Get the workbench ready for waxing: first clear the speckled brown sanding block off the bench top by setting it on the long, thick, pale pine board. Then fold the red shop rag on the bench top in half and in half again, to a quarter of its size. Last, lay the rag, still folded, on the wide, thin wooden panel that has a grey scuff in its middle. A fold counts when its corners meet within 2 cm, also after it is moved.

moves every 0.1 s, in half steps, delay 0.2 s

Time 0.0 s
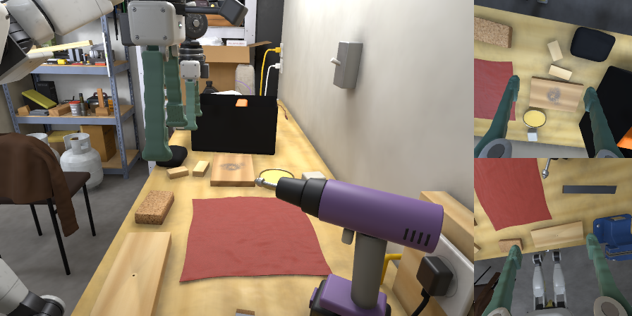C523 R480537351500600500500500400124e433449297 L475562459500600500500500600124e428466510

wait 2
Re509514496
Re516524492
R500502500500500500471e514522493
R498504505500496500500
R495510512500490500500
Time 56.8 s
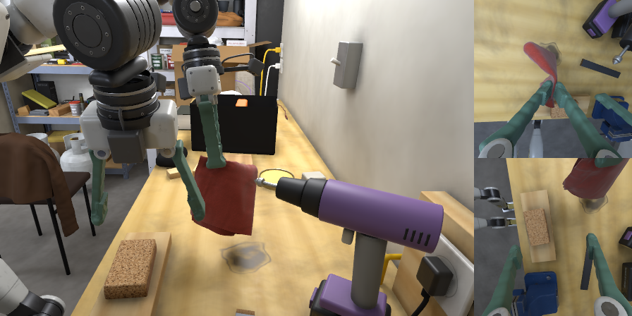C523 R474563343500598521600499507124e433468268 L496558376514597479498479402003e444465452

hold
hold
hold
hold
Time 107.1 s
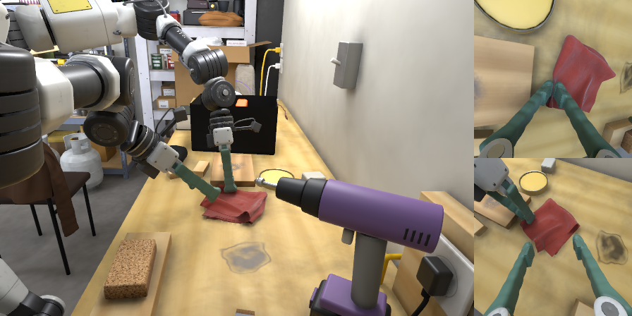C523 R488586403564570532554489416076e452516307 L502602431514593466498466406002e442493501

R503518501512520488500e496530529
R501516502512520488500e493538532
R501516502511518486500e487554529
R502516504511516486500e481568520
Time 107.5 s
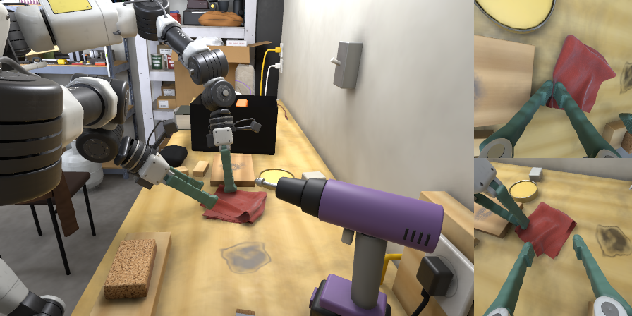C523 R488590403574561526539492408076e451523314 L503602431514593466498466406002e442493501

R501512502508514489500e485562514
R500508500505508493500e487542506
R500504500503504496500e494520501
Re497506499
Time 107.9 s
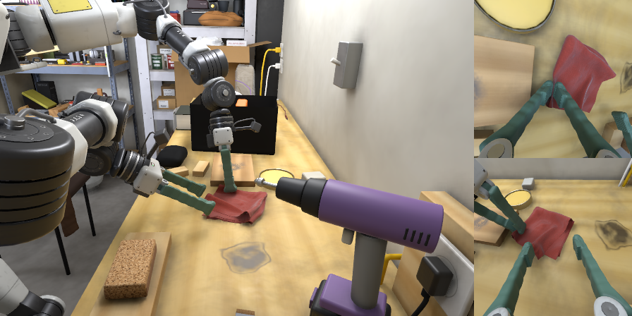C523 R488593404581554522529495405076e448535317 L503602431514593466498466406002e442493501

hold
hold
hold
Re494522487
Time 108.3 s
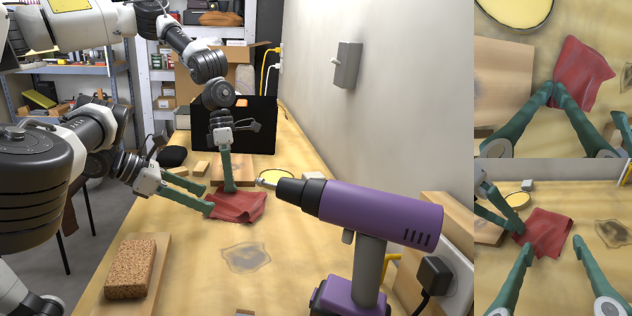C523 R488593404582553522529496404076e448536317 L502602431514593466498466406002e442493501

Re487540478
Re484542477 L500500500
Re486534476
Re488528475
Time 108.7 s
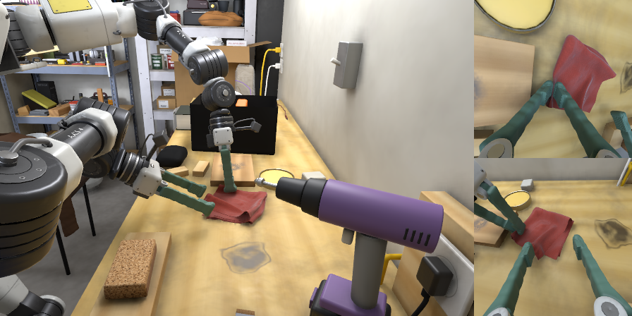C523 R489593404582553522529496404076e445543313 L502602431514593466498466406002e442493501

Re489522477
Re491516478
Re494512478
Re495510480
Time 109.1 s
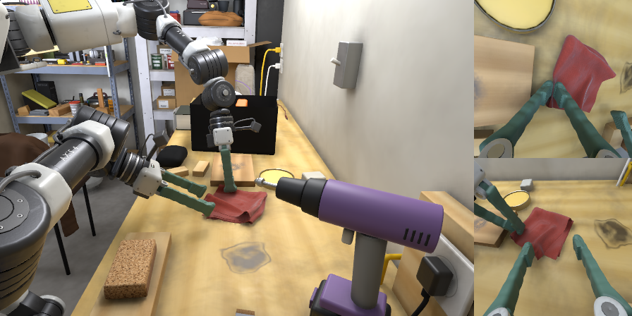C523 R489593404582554522528495404076e442550308 L502602431514593466498466406002e442493501

Re496508482
Re496506482
Re497506484
R500500500e497504486
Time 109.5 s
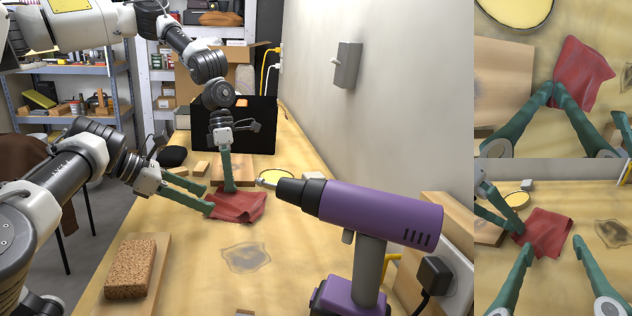C523 R489593404582553522528495404076e440553305 L503602431514593466498466406002e442493501

Re497502486
hold
Re497502490
hold
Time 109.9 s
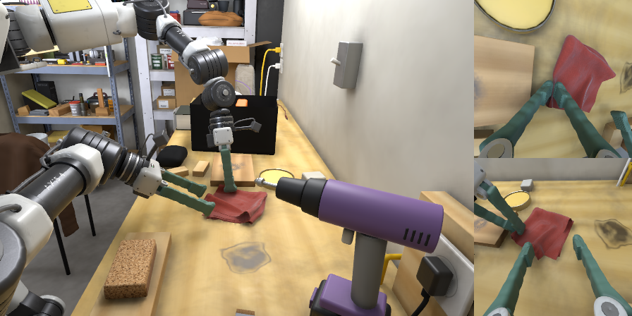C523 R489593404582553522529496404076e439555302 L503602431514593466498466406002e442493501

Re496506491
hold
Re498504496
R498500501
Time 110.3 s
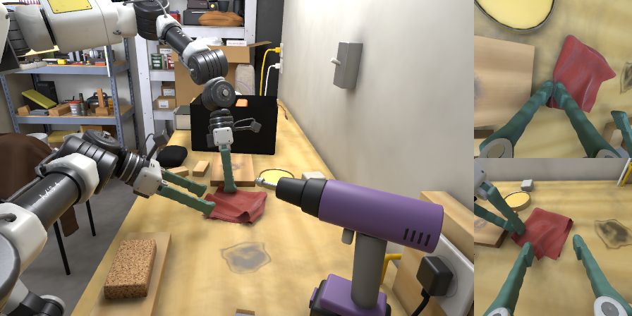C523 R489593404582553522528495404076e438556301 L503602431514593466498466406002e442493501

hold
hold
hold
hold
hold
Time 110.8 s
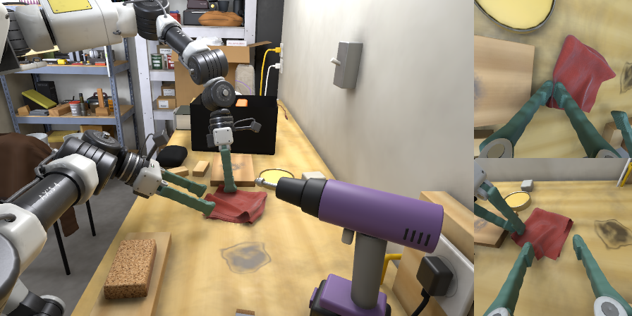C523 R489593404582553522529496404076e438556301 L502602431514593466498466406002e442493501

R501498502
R504492505499496498500
R508484512498490496500
R511474517497484495500
R512468521496478493500e519462489
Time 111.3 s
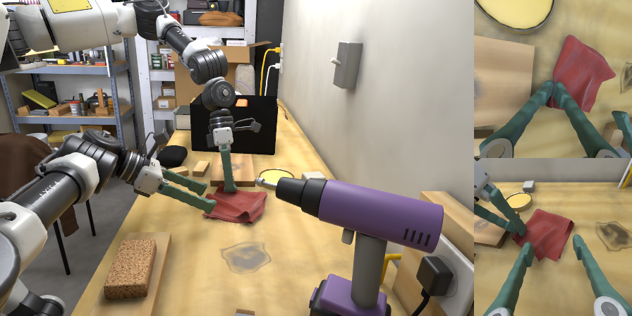C523 R490591405582552525532494405076e439555300 L502602431514593466498466406002e442493501

R511462522496474491500e526446485
R509460522494472492500e524444481
R505460520491468495500e522444481
R500462513488466497500e521436479
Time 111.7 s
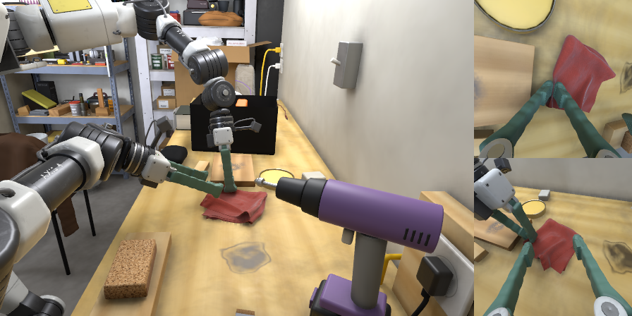C523 R492583410579548538549488413076e443545298 L502603431514593466498466406002e442493501

R497468504484466499500e520432477
R493472495482468500500e517426476
R489476483479470503500e514426478
R490478469477474507500e510424480
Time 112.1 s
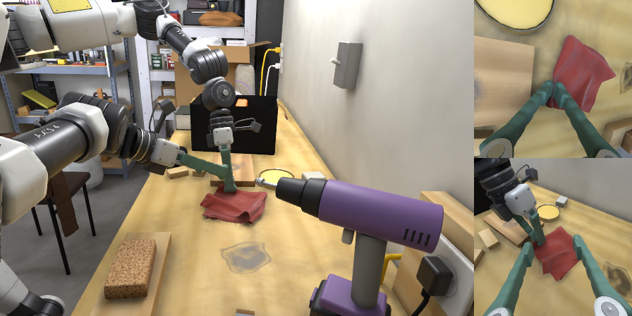C523 R491575411569552551568478430076e448529293 L502603431514593466498466406002e442493501

R489484459475478508500e506424481
R490486452475482508500e503426483
R490488447474486511500e501432488
R492488446476492510500e500438491
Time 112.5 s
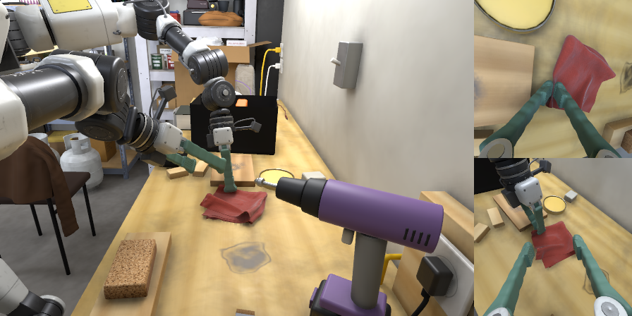C523 R489571403557564552580471448076e449513287 L502602431514593466498466406002e442493501

R492488448479494508500e497446488
R491490455484496508500
R496492464487498506500
R498496477491500504500
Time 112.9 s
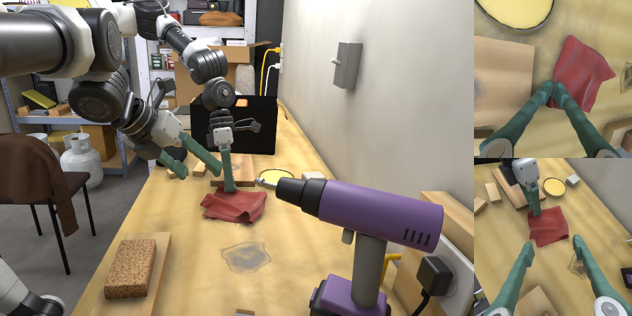C523 R486569391550575544585469457076e448502284 L503602431514593466498466406002e442493501

R499498489495500503500
hold
hold
R503508510499500503460
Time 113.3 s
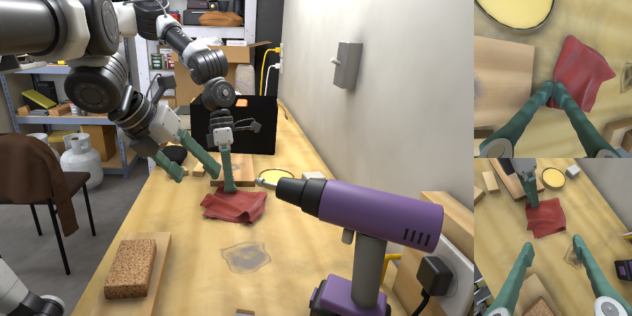C523 R486568388548578541586469459076e448500284 L502602431514593466498466406002e442493501

R504520522499498507460
R505538542501494515460
R508552561502490521460
R509562569502488523460e514534560
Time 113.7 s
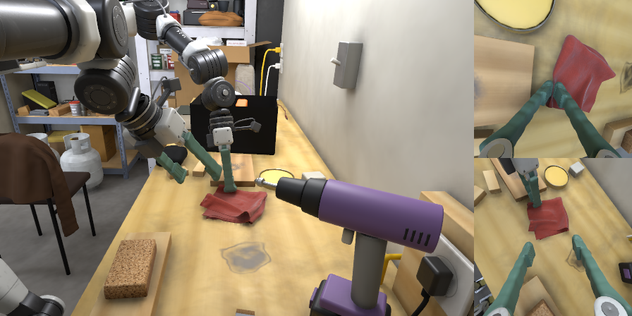C523 R487573393542581542588474461062e450502288 L502602431514593467498466406002e442493501

R511564573503488525460e512534565
R510564571503488525465e509536569
R507564565504488522500
R507560546503492514500
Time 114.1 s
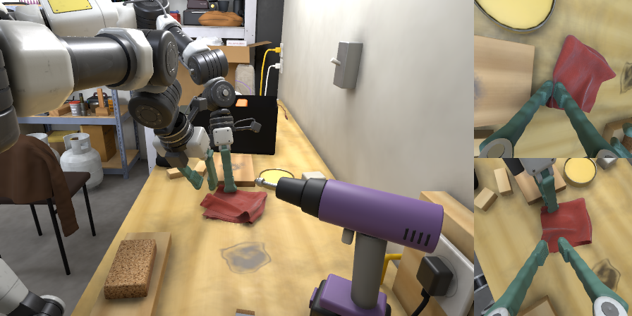C523 R489587409522586546595493469006e452510303 L503602431514593467498466406002e442493501

R506554522501498506500
R504542505
R503532496502500499500
R502522490502498499500
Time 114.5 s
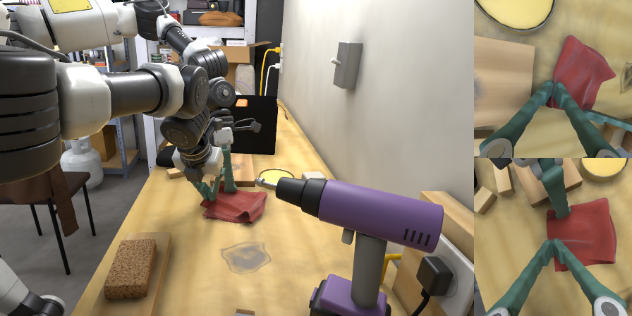C523 R490598415513587548596500473000e452517311 L503602431514593466498466406002e442493501

R504514489
R505506491500496500500
R502502490500494500500
R502500490500494500500
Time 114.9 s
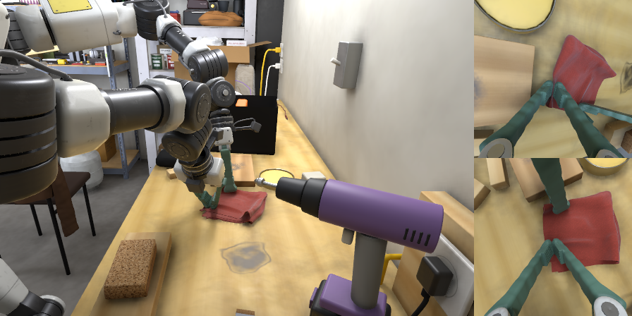C523 R491602413513587548597500475000e452520310 L503602431514593466498466406002e442493501

R502500490500494500500
R505500491500494500500
R505500491500496500500
R504500489500496500500
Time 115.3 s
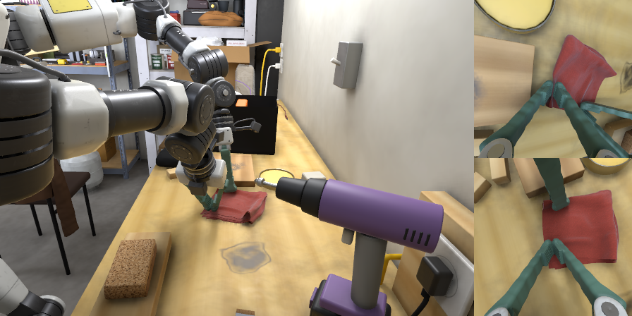C523 R492602411510586549598500479000e452519308 L502602431514593466498466406002e442493501

R504500489500494500500
R505500491500494500500
R505500491500494500500
R503500492500494500500
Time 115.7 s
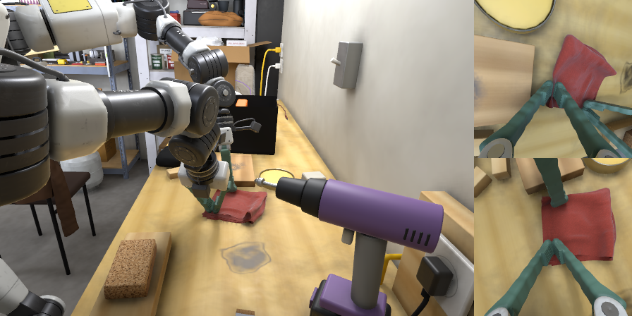C523 R493602409509586550599500483000e452519307 L502602431514593466498466406002e442493501

R503500492500496500500
hold
hold
hold
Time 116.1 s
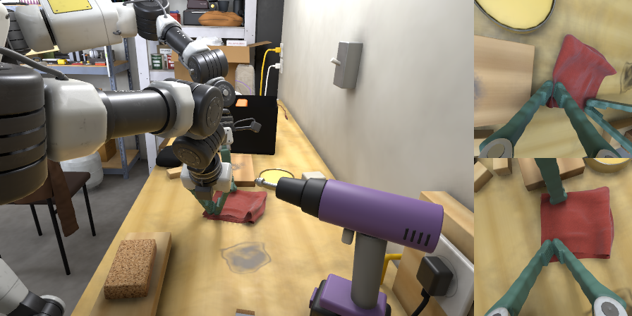C523 R493602408507586550599500486000e452518306 L502602431514593466498466406002e442493501

R504500498
R505500497
R507496496
R508488498e502484504
R508472498
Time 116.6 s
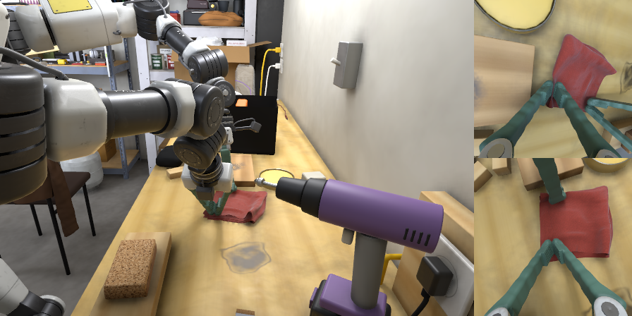C523 R494602407507586550599500486000e452518306 L502602431514593466498466406002e442493501

R506458499
R510452497498504501500
R517450498499510503540
R521470498499516507540
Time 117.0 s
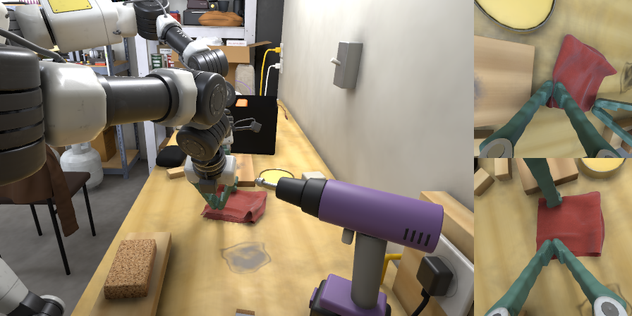C523 R496595407507586550599500486000e453512306 L502603431514593466498466406002e442493501

R525490497499522507540
R526500498499526507540
R527500496500526509540
R526498494500526509540
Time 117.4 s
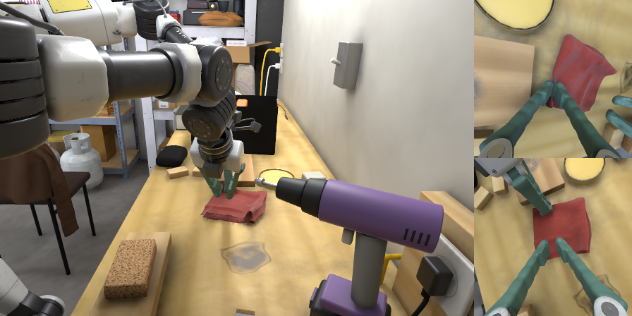C523 R501589406510587548596504472027e453511309 L502603431514593466498466406002e442493501

R525498497499526507540
R525500497499526507527
R527500496501526506500
R527500496501524506500
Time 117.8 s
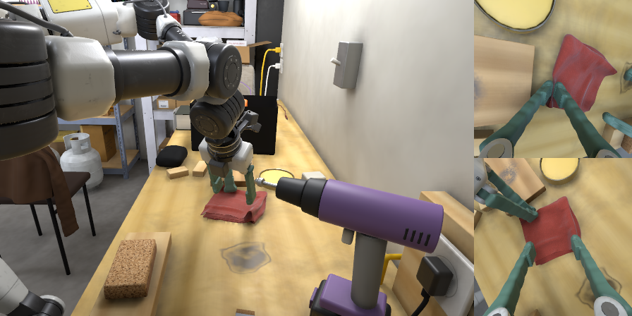C523 R506589405514588545588510453084e453511312 L502602431514593467498466406002e442493501

R523502498501522506500
R515518499500516504500e498506510
R504536500500510500500e502512504
R499540503e500520500
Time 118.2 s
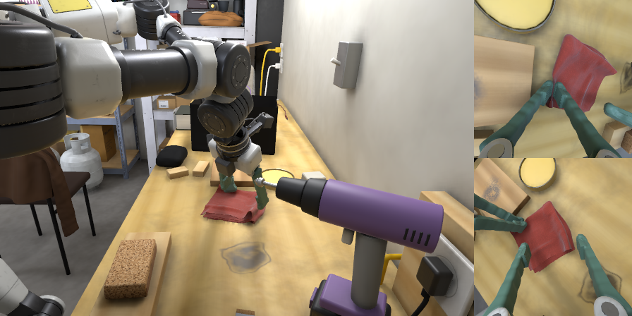C523 R512590405517589543578515439089e453512315 L502602431514593467498466406002e442493501

R497538504500500500500e497524504
R492532506
R489522510
R489506510
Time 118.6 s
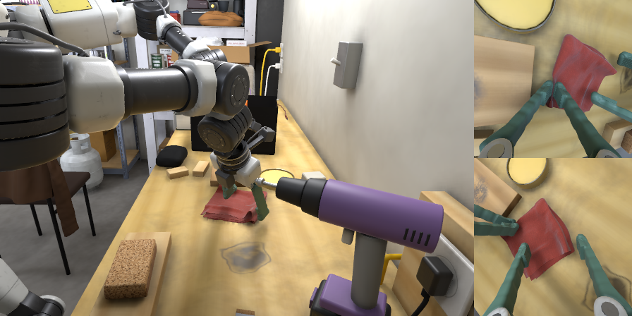C523 R511598405518589543576515437089e452517316 L502602431514593467498466406002e442493501

R487494511
R489486510
R493482508
R492480506
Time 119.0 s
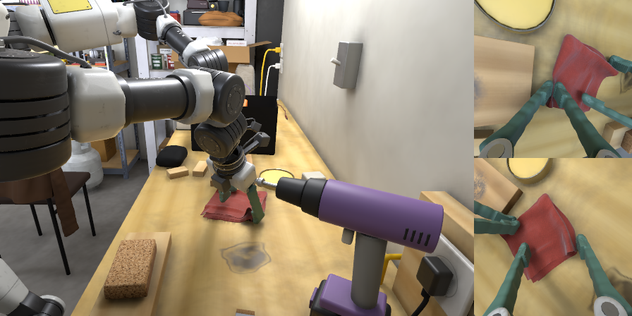C523 R509599407518589543576515437089e452517316 L502602431514593466498466406002e442493501

R492480506
R494482505
R494484505
R497490504
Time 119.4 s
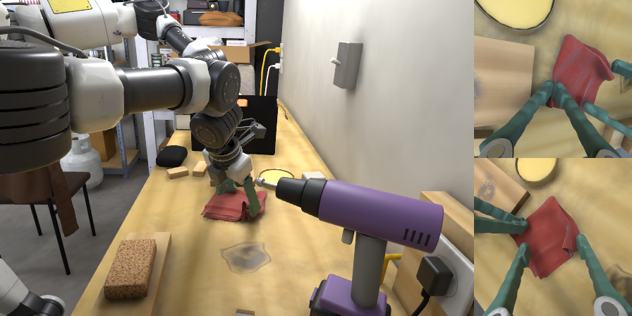C523 R507595409518589543576515437089e453515316 L502602431514593466498466406002e442493501

hold
hold
hold
R505500493
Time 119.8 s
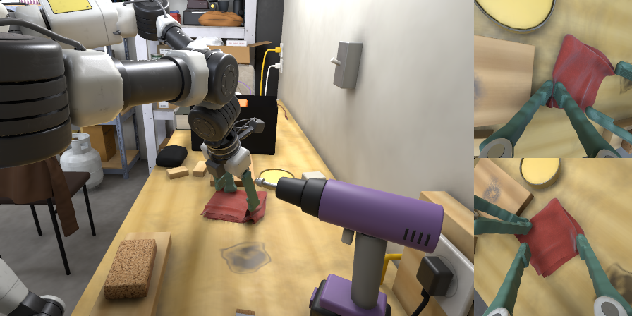C523 R507593409518589543576515437089e453514316 L502602431514593466498466406002e442493501

R513502485
R521506479
R522512476
R514522484
R505530493
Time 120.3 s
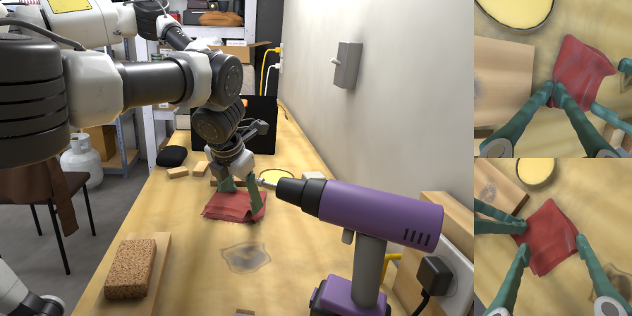C523 R510594406518589543576515437089e453515315 L502602431514593466498466406002e442493501

R504528498
R502522499
R496512502
R492502506
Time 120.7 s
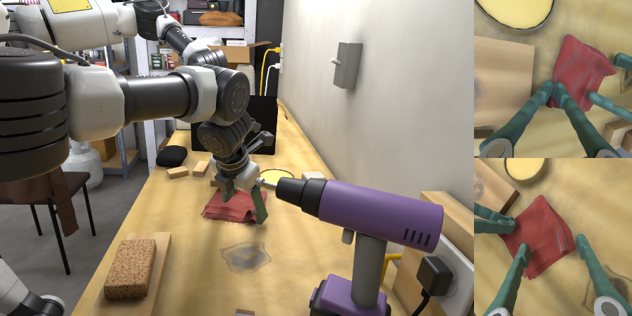C523 R511599404518589543576515437089e452518315 L502602431514593466498466406002e442493501

R491498509
R489500510
R487500511
R489498510
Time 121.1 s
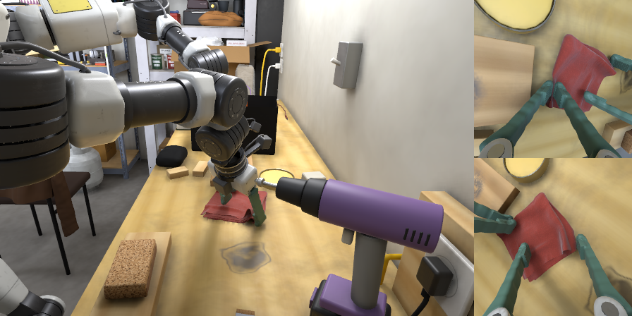C523 R510600406518589543576515437089e452519315 L502602431514593466498466406002e442493501

R493496508
R495496504
hold
hold
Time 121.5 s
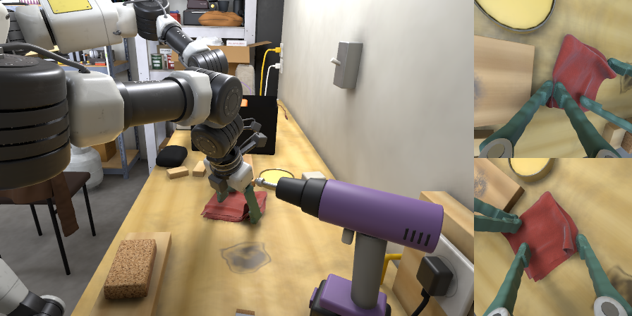C523 R508600408518589543576515437089e452519315 L502602431514593466498466406002e442493501

hold
R498496501
R495492504
R493488508e500488500
R493486508
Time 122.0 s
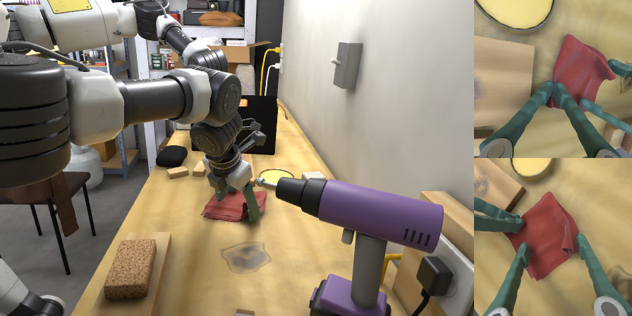C523 R507599408518589543576515437089e452518315 L502602431514593466498466406002e442493501

R492484506
R490486507
R494486505
R495488504
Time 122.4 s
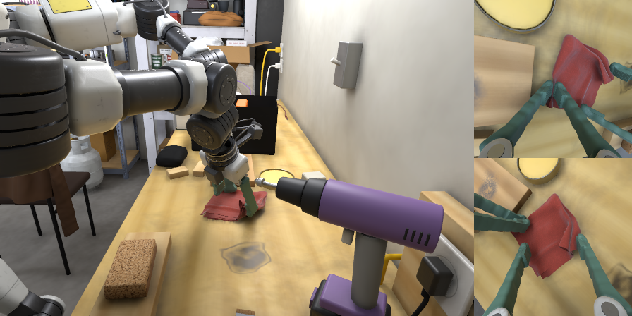C523 R505596410518589543576515437089e453516315 L502603431514593466498466406002e442493501

R497494504
R499498503
hold
hold
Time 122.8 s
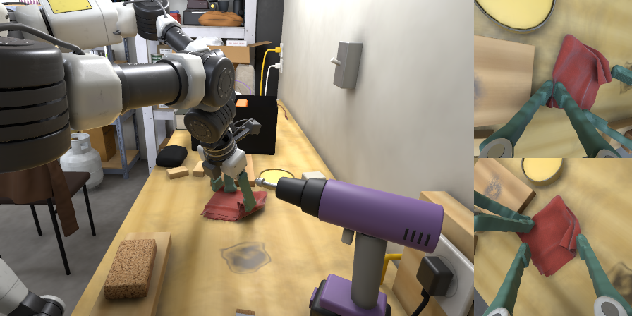C523 R505594410518589543576515437089e453515316 L502602431514593466498466406002e442493501

R498494501
R496490502
R497488504
R497490504
hold
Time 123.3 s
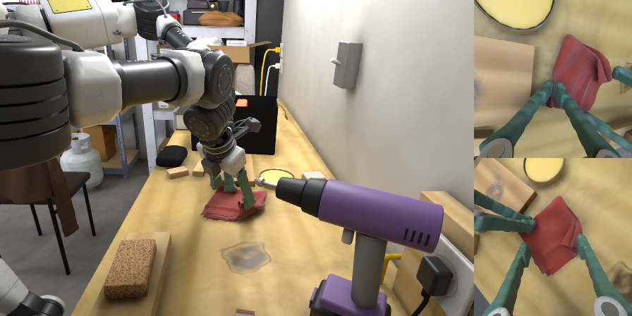C523 R504592411518589543576515437089e453514316 L502602431514593466498466406002e442493501

R500498500
hold
R500500500
R498502501
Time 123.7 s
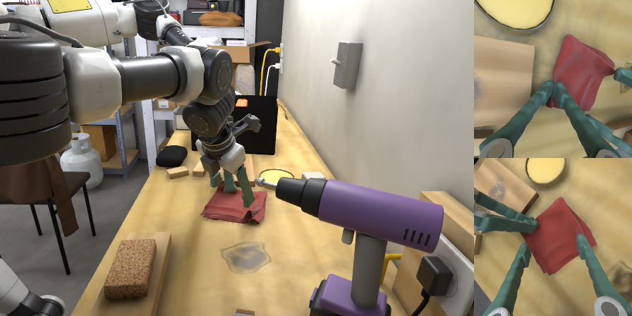C523 R504591411518589543576515437089e453514316 L502602431514593466498466406002e442493501

R492506502
R489512501
R497516499
R506520499
R513520498
